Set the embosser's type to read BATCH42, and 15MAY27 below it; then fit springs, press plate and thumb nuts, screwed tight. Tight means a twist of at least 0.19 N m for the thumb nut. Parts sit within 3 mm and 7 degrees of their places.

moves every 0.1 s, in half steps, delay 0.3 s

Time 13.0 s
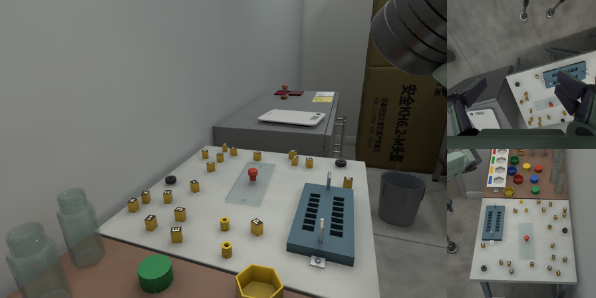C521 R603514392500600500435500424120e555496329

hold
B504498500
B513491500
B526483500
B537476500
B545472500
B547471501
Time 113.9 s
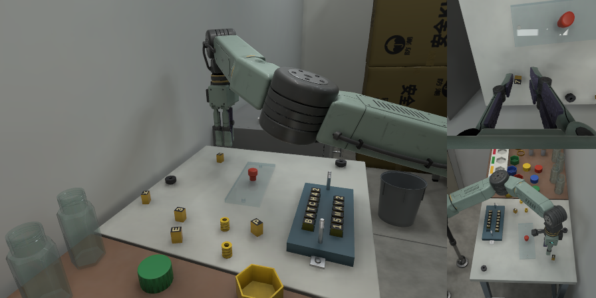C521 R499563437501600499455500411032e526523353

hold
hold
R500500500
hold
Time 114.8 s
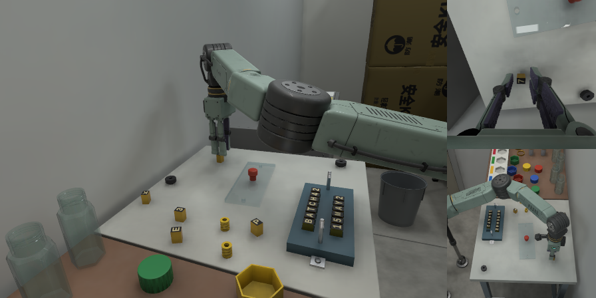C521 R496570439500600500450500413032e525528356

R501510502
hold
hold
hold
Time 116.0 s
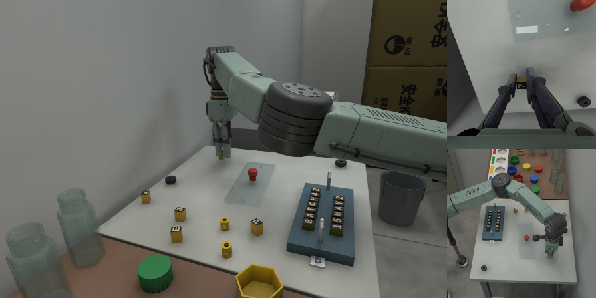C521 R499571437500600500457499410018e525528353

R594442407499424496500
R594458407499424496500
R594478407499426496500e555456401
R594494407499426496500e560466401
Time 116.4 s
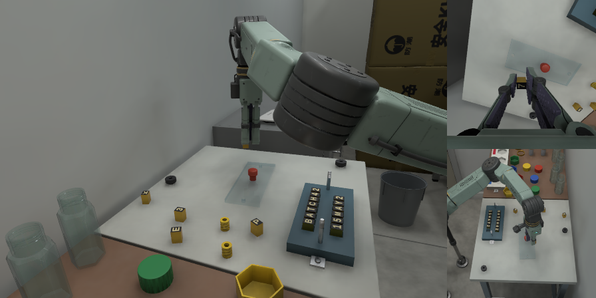C521 R517555418498600501506501400018e529518334

R596502404499424496500e551496405
R593506408499426498500e550508409
R587518414499430498500e545522418
R575528428499440496500e543522429
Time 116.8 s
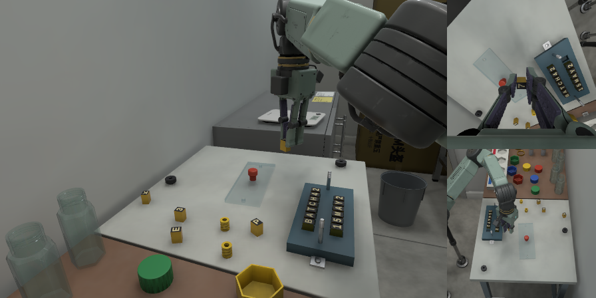C521 R538551398499600500558501419018e540509312

R548536453499460496500e534514450
R528540474499478498500
R511540489
R501536497
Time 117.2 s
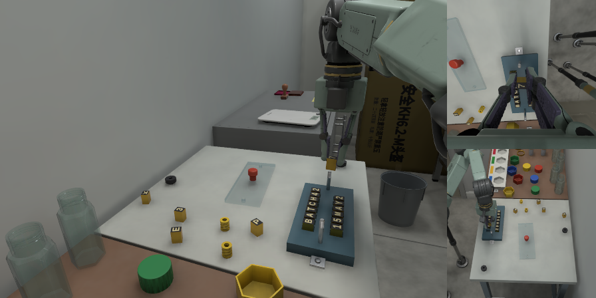C521 R555556380499600500589501455018e550512293

R500528500
R500518500
R500508500
hold
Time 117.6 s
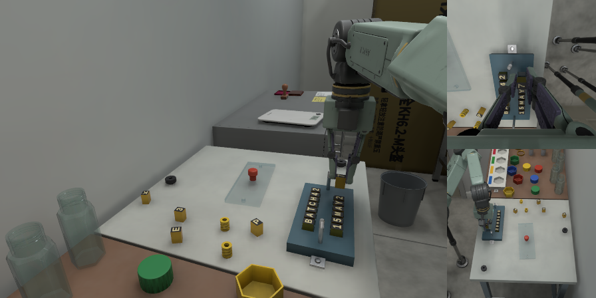C521 R557564378500600500592500460018e553515289

hold
R500500500
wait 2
R500510500
R500520500500498500500
R500524500
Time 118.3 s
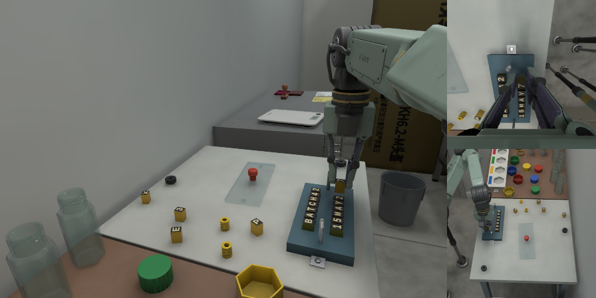C521 R557566378500600500592500460018e552516289

R500520500
R500518500
R500514500
R500510500
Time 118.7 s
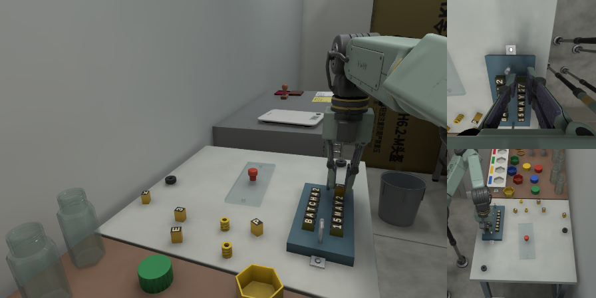C521 R557570378500600500592500461018e552517288

R500506500500500500510
R500502500500500500508
hold
hold
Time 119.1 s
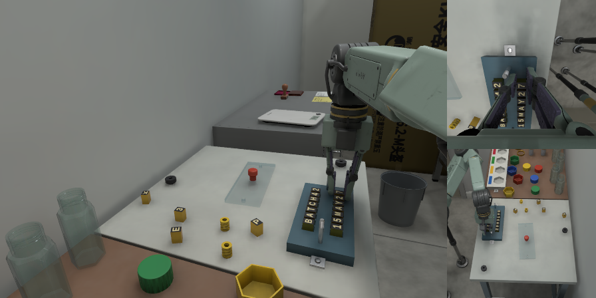C521 R557573378500600500592500461018e551519288

R500498500
R500490500
R500478500
R499468498
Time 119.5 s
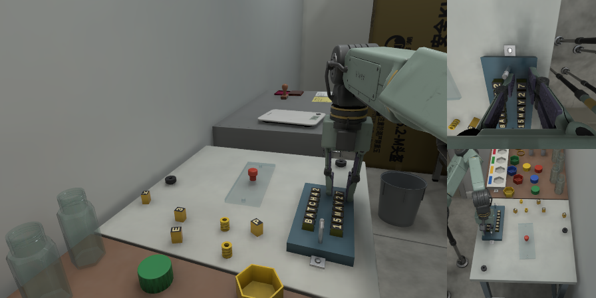C521 R557573378500600500592500461026e551519288

R494462496500502500505
R473468485500504500500
R450480470499508498500
R418492451499514498500e515538468
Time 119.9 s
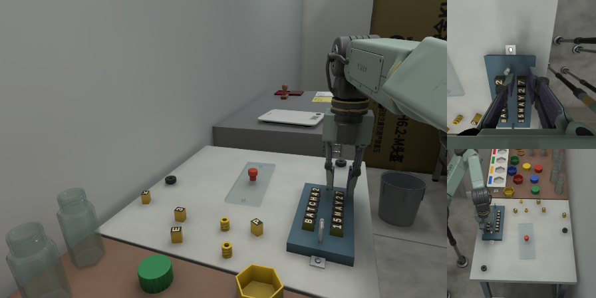C521 R557569378500600500592500461026e552517288

R393498437500518500500e534520461
R382500430500520500500e538506466
R379500427499522503500e532492479
R378506425499522503500e515504488
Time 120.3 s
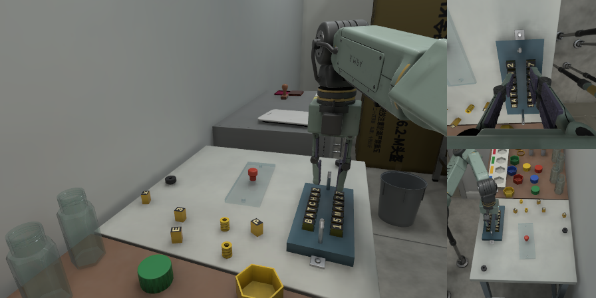C521 R546564372501600500589500455031e554522284

R378510425499520503500e507500495
R390518434499518503500e501494502
R402520442499516503500e491502506
R433522460499512503500
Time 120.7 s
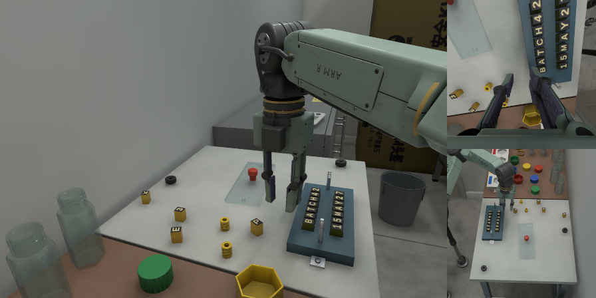C521 R519564356501600500581499441031e560523278

R464524480499506503500
R485518495
R496514500
hold
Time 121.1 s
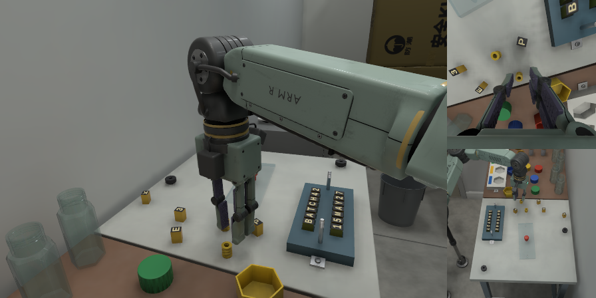C521 R500568345501600501574499433031e559524279

hold
hold
hold
hold
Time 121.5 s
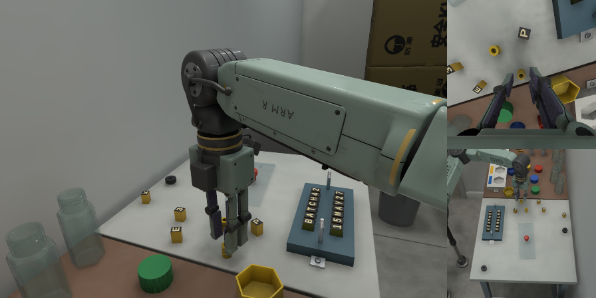C521 R497571343500600500573500432031e558526279

R500510500
R500520500500502500500
R500522500
R500516500501500502483
R498508501
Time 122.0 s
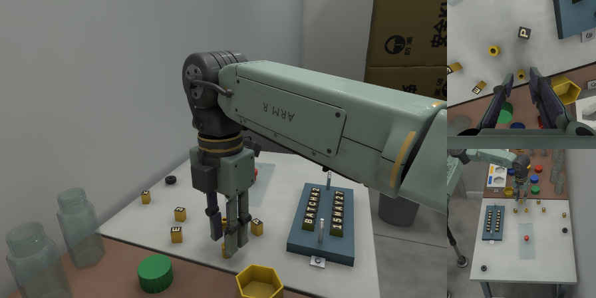C521 R497573343500600500573500432031e558526279

R500502500500500500500
hold
R500500500
hold
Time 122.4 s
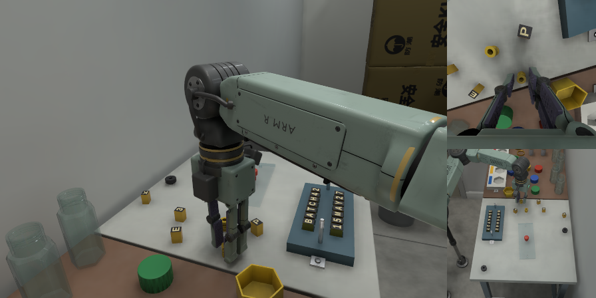C521 R497576343499600500573501432024e559528278

R500498500
R509484501
R522466500
R551444499
R582428500
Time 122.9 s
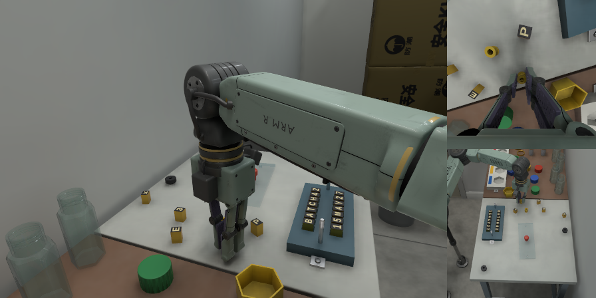C521 R497575343500600500573500431016e558528278

R604424502
R615430502
R612452501
R594478499
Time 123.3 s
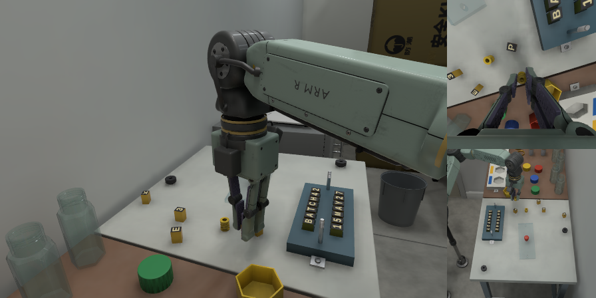C521 R508564343499600500573501431016e565523275

R562502499
R534516499
R513522501
R503520501e503504497
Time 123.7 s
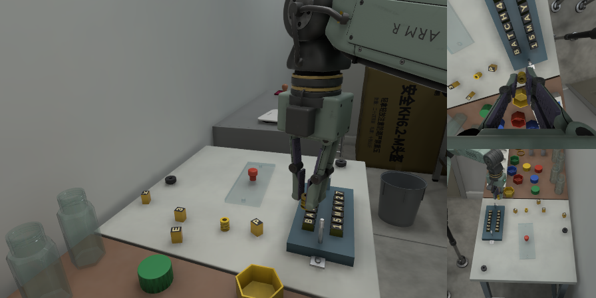C521 R531554343498600500573501431016e578518270

R500514500
hold
R500500500
hold
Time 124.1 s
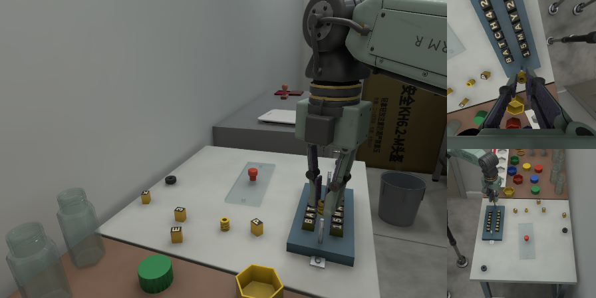C521 R536557343499600500573501431016e580520268

hold
R500504500
R498510501
R498516501
R500520500
R500526500
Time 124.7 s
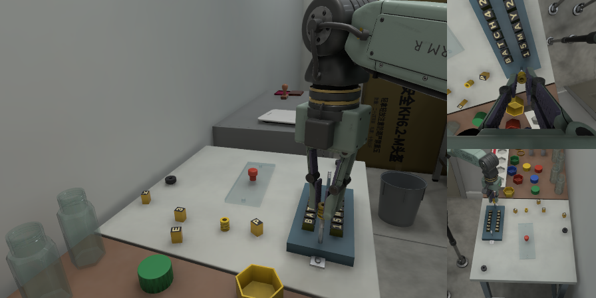C521 R536558343500600500573500431016e581520268

R500530500
R500530500
R500530500
R500526500
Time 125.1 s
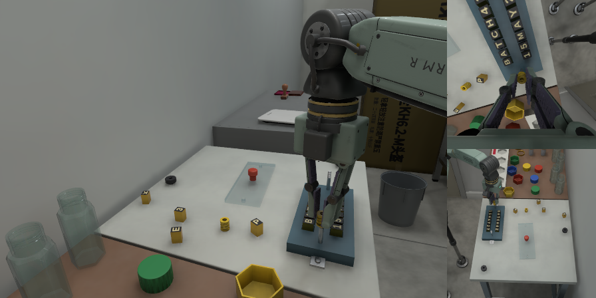C521 R536563343500600500573500431016e580522267

R500518500
R500510500
R500506500500500500509
hold
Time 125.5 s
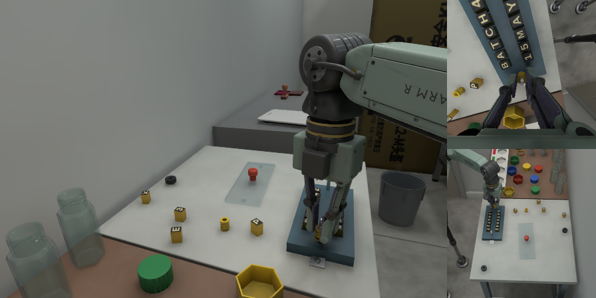C521 R536570343500600500573500431016e580526266

hold
hold
R500498500
R500488500
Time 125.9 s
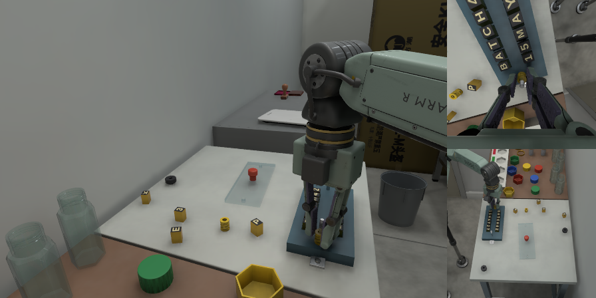C521 R535571343500600500573500432022e580526266

R500472500
R500456500
R500446500500500500506e502470510
R496448501e500470511
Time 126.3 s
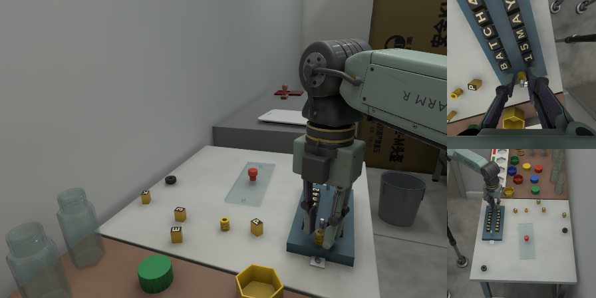C521 R535570343500600500573500432025e580526266

R487458505e489474515
R458478519e463478525
R425494534
R397508545
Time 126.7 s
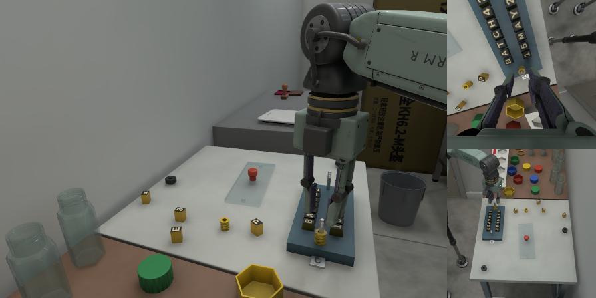C521 R535559343500600500573500432031e580520268

R378520555
R378534555
R392544547
R430546530
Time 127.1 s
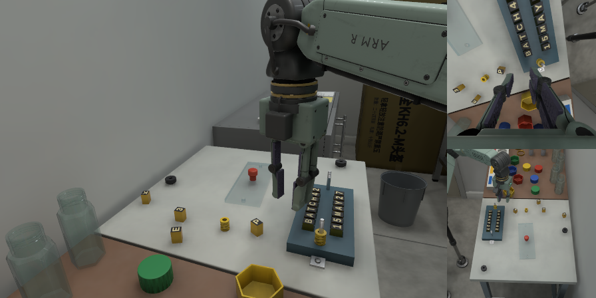C521 R521557350500600500573500431031e568517276

R462546517
R485538506
R496526501
R500514500
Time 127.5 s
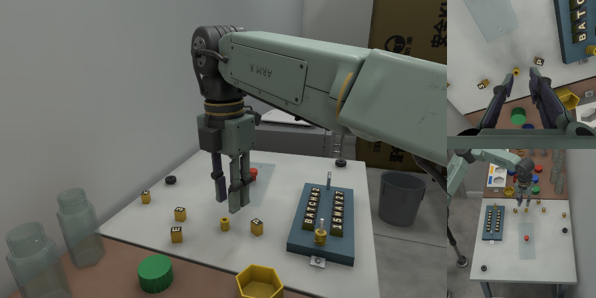C521 R499565360501600500573499431031e551520288

hold
hold
hold
hold
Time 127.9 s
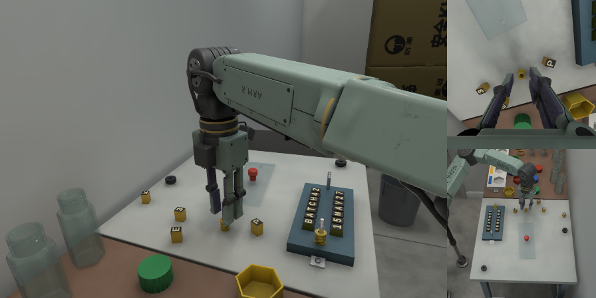C521 R497571361500600500573500432031e549523288

R500510500
R499520498
R499522498
R500516500500500500481
R500508500
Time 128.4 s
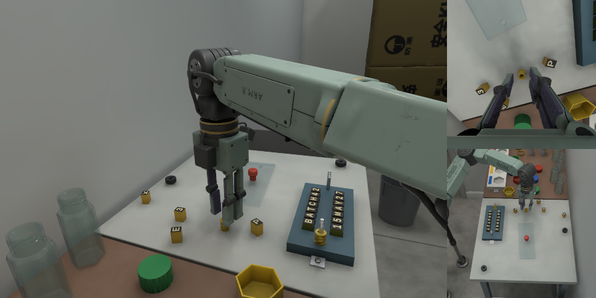C521 R497572361500600500573500431031e549523288

hold
hold
hold
hold
